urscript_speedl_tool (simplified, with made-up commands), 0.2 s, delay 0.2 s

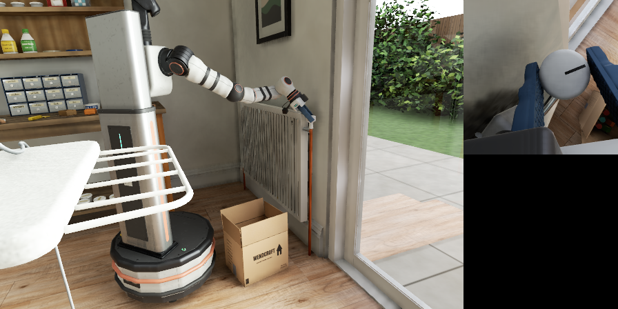R 372 239 1389, 60 77 -23, -35 0 -94, 44. Camera 990, -2 28 96, 100 6 0

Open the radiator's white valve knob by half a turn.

speedl(in_tool([-0.004, -0.005, 0.000, 0.11, 0.00, -0.14]), a=5)
rq_move(117)
